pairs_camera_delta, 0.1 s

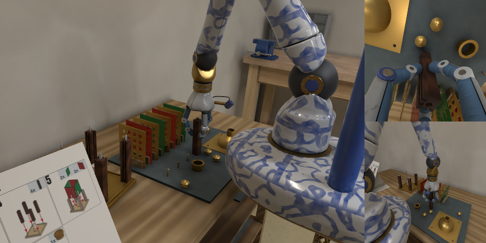R 54 38 1082, -6 92 39, -70 24 -67, 18, tips 0 -14 145, 15 7 145, -18 9 146. Base. Camera 542, 6 -92 -39

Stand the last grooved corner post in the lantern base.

position x=+0 y=+0 z=+0 grip=-14 thumb thumb_x=+0 thumb_y=+8 thumb_z=-4 index index_x=-12 index_y=-3 index_z=-5 middle middle_x=+13 middle_y=-6 middle_z=-6 | base forward=+0 left=+0 turn_left=+0.0
